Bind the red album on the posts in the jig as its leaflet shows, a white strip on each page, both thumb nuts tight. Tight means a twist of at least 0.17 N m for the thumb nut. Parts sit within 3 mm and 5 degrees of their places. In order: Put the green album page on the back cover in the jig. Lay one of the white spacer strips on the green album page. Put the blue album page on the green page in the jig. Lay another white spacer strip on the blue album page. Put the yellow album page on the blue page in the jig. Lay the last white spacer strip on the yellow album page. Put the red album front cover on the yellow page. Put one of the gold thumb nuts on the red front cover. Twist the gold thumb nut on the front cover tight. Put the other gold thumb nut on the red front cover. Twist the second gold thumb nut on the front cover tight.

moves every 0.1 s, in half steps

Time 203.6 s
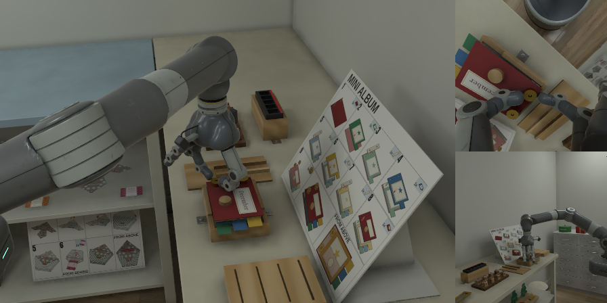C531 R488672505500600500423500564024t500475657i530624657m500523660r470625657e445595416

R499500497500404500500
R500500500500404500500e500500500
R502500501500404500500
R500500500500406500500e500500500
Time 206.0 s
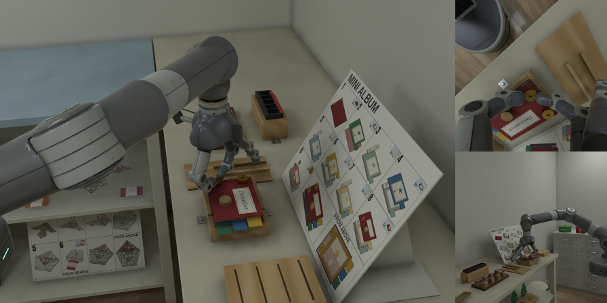C531 R488672505500600499562500579017t500478657i530620661m500518659r470617663e446596416

R501502498500596500500
R501502498502594501500e503506497
R500502500500596500500
R498502499500596500500e503506497
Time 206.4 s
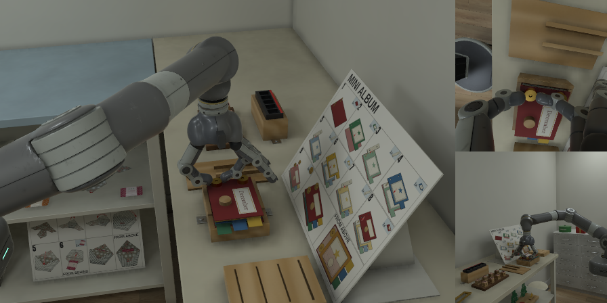C531 R488672505500600500599500517017t500478657i530620661m500518659r470617663e446597415

R498502499500592500500i500499501r500499501
R498502499500562500500
R500502500500524500500
hold
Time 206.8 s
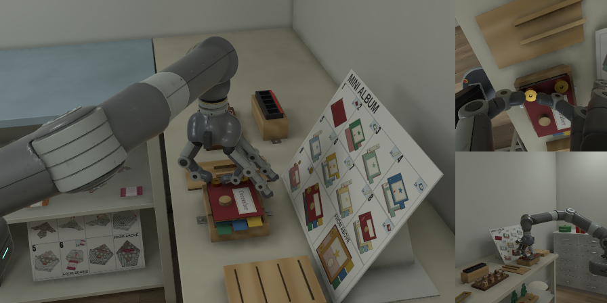C531 R488672504500600500598500479017t500478657i530619662m500519659r470616664e446597415

hold
hold
R500500500500494500500t500502500m500498500
R500498500500484500500t500501500m500499500e501506498
R500498500500454500500t500499500m500501500
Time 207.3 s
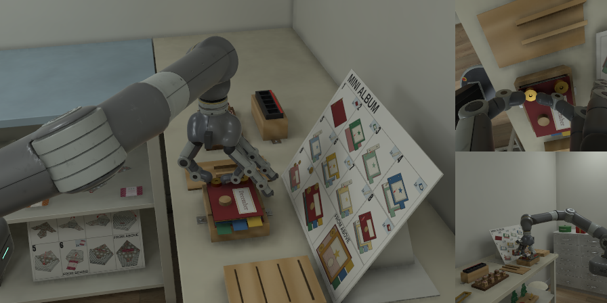C531 R488672504500600500599500484017t500478658i530619662m500518659r470616664e446597415

R500500500500420500500t500497500m500503500
R499500502500406500500t500496500e500498500
R499500502500404500500i500502499m500503500r500503498
R500500500500404500500i500504497r500506496e500498500
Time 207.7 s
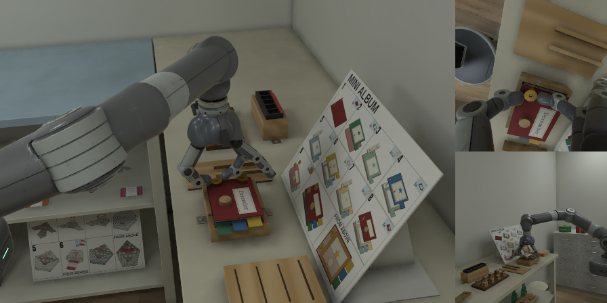C531 R488672505500600500587500549022t500475658i530619662m500521659r470616664e446597415

R497498501500406500500i500504496r500506495
R498500499500406500500i500504496r500505496e499498502
R500500500500404500500i500503497m500501501
R500500500500404500500r500502498e499500502
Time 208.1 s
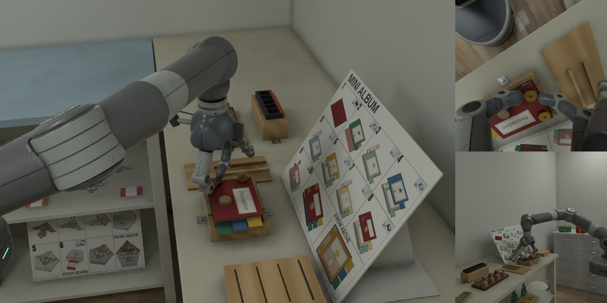C531 R488672505500600500532500595024t500475657i530623658m500522660r470624658e446596415

R500498500500406500500r500501499
R498500499500406500500i500501499e500498500
R498500499500404500500r500504497
R500500500498404499500r500503497e500500500
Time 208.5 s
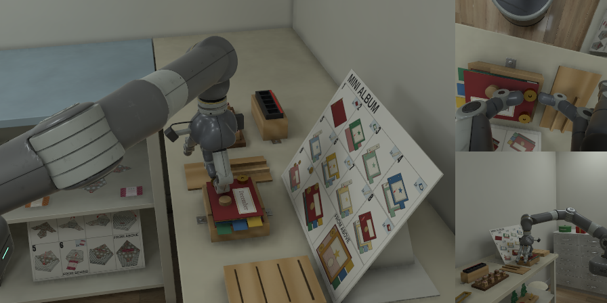C531 R487672505500600500460500592025t500474657i530624657m500523660r470623658e445595415

R500500500501406498500
R498500499500406500500
R499498497500406500500e497498501
R500498500500404500500
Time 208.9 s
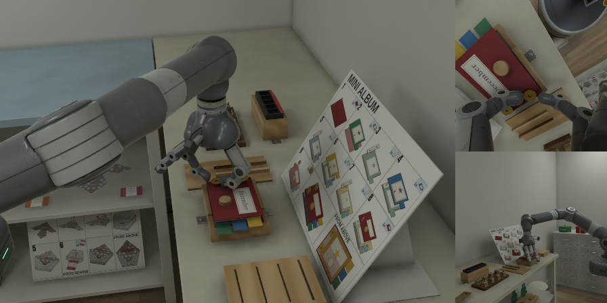C531 R487671505500600500409500542025t500474657i530625657m500523660r470625656e445595415

R503502499500404500500e501502498
R501500498501408498500
R500500500500438500500
R500500500498476499500
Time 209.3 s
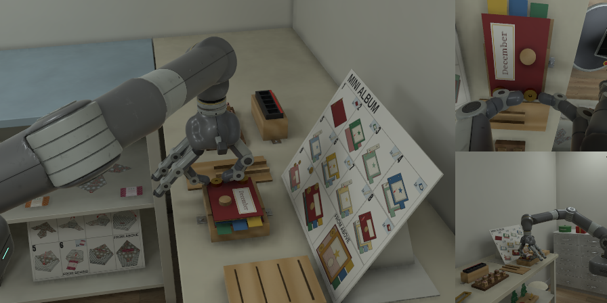C531 R487672504500600500402500479025t500474657i530625657m500523660r470625656e445594415

hold
hold
Rt500503501m500497500
Rt500505501m500495500
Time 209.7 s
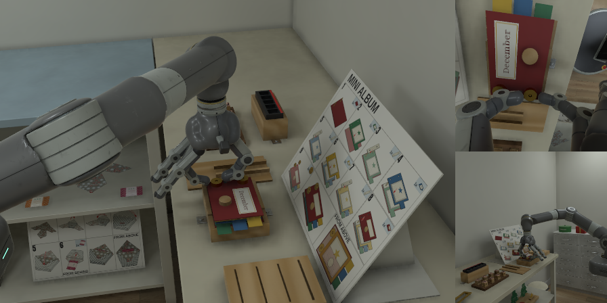C531 R487672504500600500402500478024t500475658i530625657m500522660r470625656e445594416

Rt500505500m500495500
Rt500504500m500495500
Rt500500499m500497499r500499501
Rt500502498i500497503m500495497r500496503
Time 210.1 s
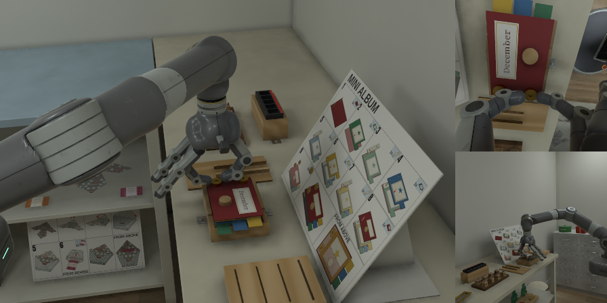C531 R488672504500600500402500478018t500477659i530625657m500519661r470625656e445594416

Rt500503498i500496504m500494497r500495505
R500500500502504501500i500495505r500495505
R500498500502510501500i500495504r500496504e504508495
R500500500500536500500i500498501r500499501
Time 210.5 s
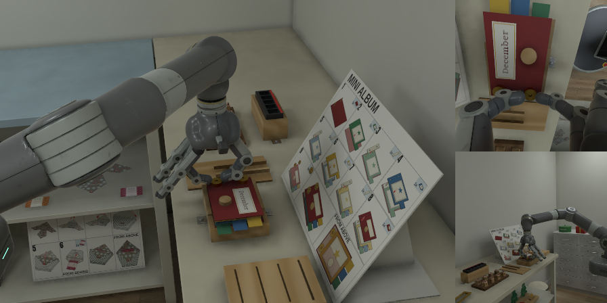C531 R487671504500600500402500482017t500477658i530620661m500517660r470620661e445595415

R500500500500570500500t500504498m500495498
R500500500500588500500t500505498i500498502m500494498r500501499e502502501
R500500500500590500500i500496503m500494497r500499500
R500500500500590500500t500506498i500495504m500493497r500499501e502504501
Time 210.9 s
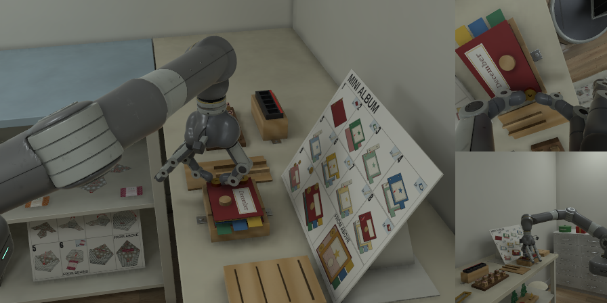C531 R487671505500600500409500541015t500478658i530618663m500517660r470619662e445595415

R500500500500590500500t500506497i500498501m500492496r500497502
R500500500500578500500i500497502m500491496r500495504
R500500500500560500500t500507496m500490495r500497502e503504499
R500500500500552500500i500497502m500489495r500496503
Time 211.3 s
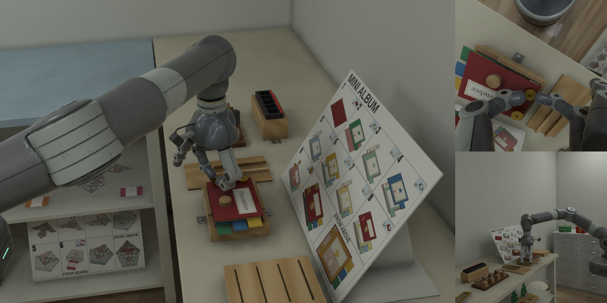C531 R488671505501600500447501585015t500478658i530613666m500517660r470615665e445595416

R500500500502550501500
R500500500500550500500t500508496i500497502m500487494r500496503
R500500500500550500500e502504501
R500502500500550500500t500510495i500497502m500486493r500498501
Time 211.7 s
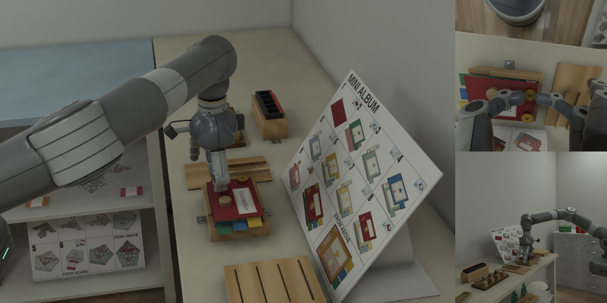C531 R488671505500600500483501598015t500478658i530611668m500517660r470612667e445595416

R501502498502550501500
R498502499500550500500i500497502m500484492r500498501
R498502499500550500500t500511494i500497502m500484491r500496502e503504499
R498502499500550500500
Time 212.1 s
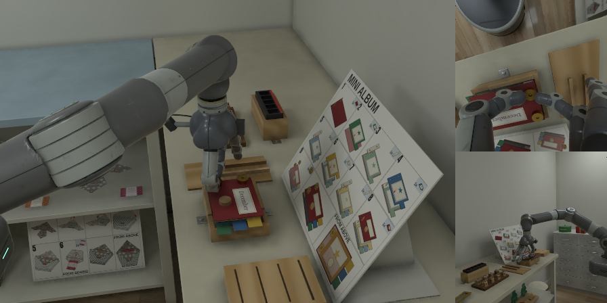C531 R488671505500600500521500598015t500478658i530608670m500517660r470609669e446595416

R498502499500550500500t500512494i500497502m500482490r500496502
R498502499500550500500t500512493r500497502e503506499
R498502499500550500500t500513493i500497501m500481489r500497502
R498502499501552503500
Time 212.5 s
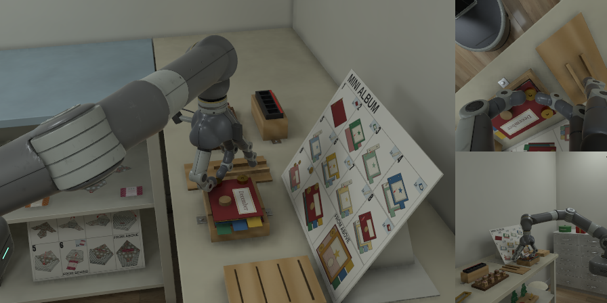C531 R488671505501600500556500583015t500479658i530604672m500517660r470605671e446596416

R498502499502552501500i500497501m500479488r500497502
R498502499500550500500t500514492i500498501e503504499
R498502499500550500500i500498502m500478487r500497501
R498502499500534500500
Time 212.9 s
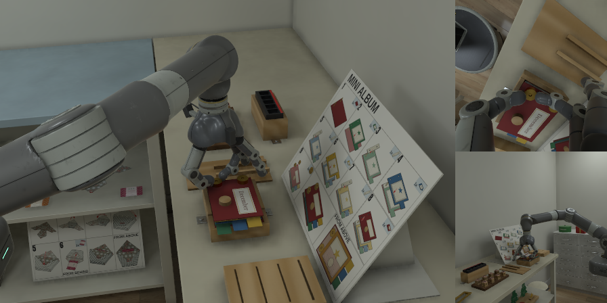C531 R488671505500600500583500556015t500479658i530602673m500517660r470601673e446596415

R498502499500514500500t500515491i500497502m500476486r500497501
hold
Rt500516490m500475484r500498502
Rt500514492m500478487r500498501
Rt500506497m500490495r500499500
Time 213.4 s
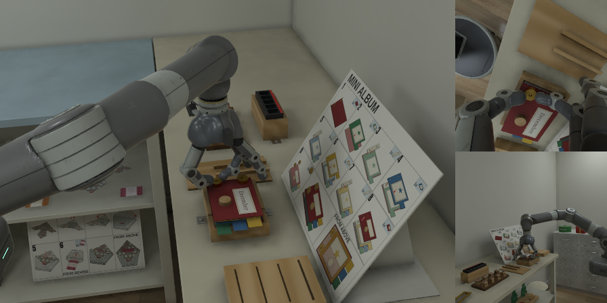C531 R488671505500600500586500551015t500479658i530599675m500517660r470598675e446596415

Rt500499500i500501500m500500501r500501499
Rt500498500m500502500
Rt500496500m500503500
Rt500495500m500505500
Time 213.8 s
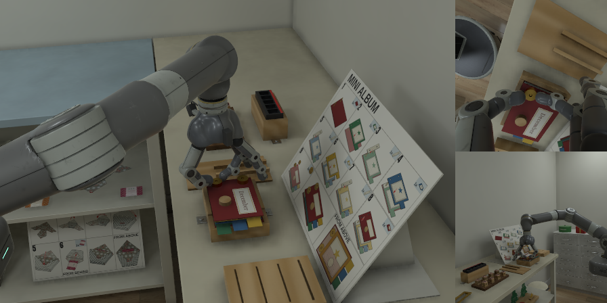C531 R488671505500600500586500551017t500477658i530600674m500518660r470599674e446596415

R500500500i500510494m500507500r500511494
Ri500513492m500505500r500515491
Ri500513491m500502500r500516490
Rt500500499i500511491r500513491
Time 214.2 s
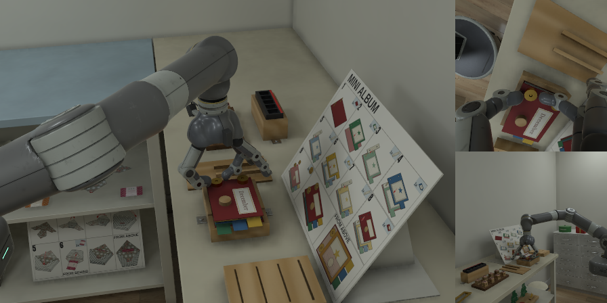C531 R488672505500600500586500551027t500474658i530612668m500524660r470612666e446596415

Ri500511491r500510492
Rt500501500i500510492r500508494
Rr500505496
Ri500503497
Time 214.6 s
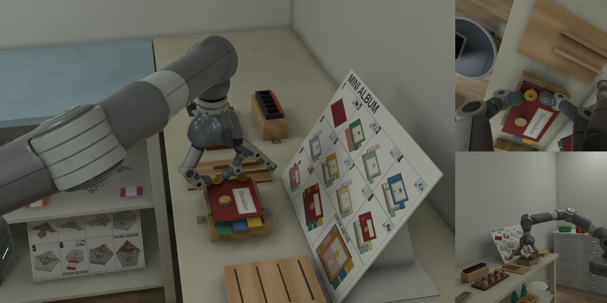C531 R488671505500600500586500551026t500474658i530623658m500524660r470625657e446596415

hold
Rt500497500i500501499m500502500r500502498
R500488500t500489501m500511500
R500474500t500486507m500519512r500504496
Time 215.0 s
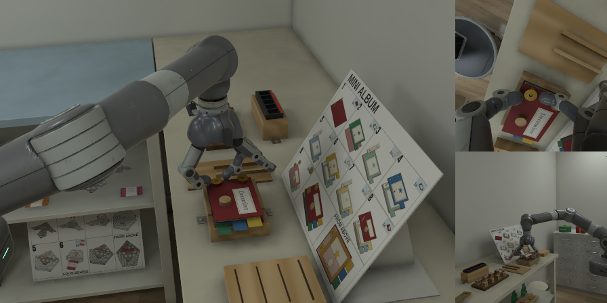C531 R488671505500600500586500551032t500472658i530625657m500527661r470622660e446596415

R496458499504500495500t500482515m500515514e488484490
R495446496505500489500t500487514e482478476
R492434493510500482500m500505506r500504496e472470462
R489426495514500475500r500503497e463466449
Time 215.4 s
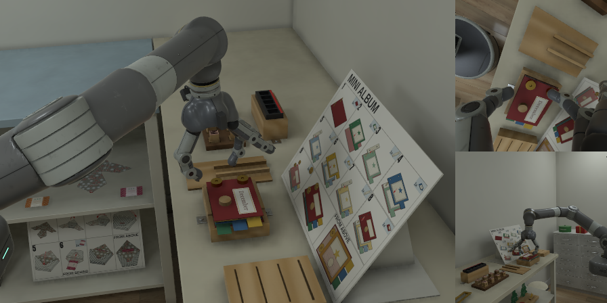C531 R487659504508600504586491550065t500454673i530625657m500543675r470622660e441590410

R486424491517500472500e460470439
R486426491518500468500e459474435
R488436492518500470500t500500499
R489448495515500478500t500499500r500503497
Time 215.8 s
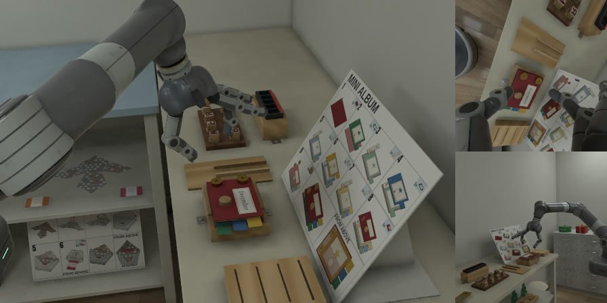C531 R485643503531593517581465547069t500453674i530625657m500546676r470621660e433585397

R495468496509500486500
hold
Rr500503497
hold
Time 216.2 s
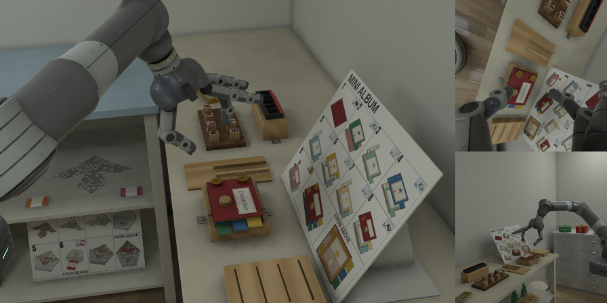C531 R484639502537591521578458546070t500452674i530625657m500546676r470620661e430584394

Rr500503497
Rr500503497
Rr500503497
Rr500507494
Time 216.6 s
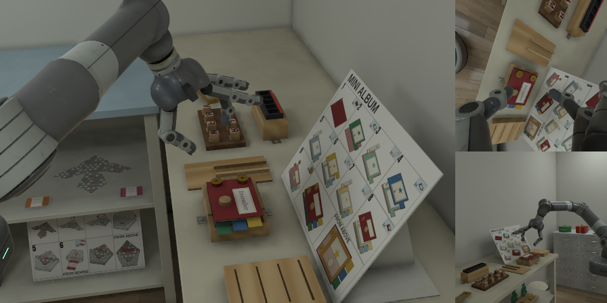C531 R484639502537591521578458546070t500452674i530625657m500546676r470617663e430584394

hold
Rr500508493
Rr500503497
hold
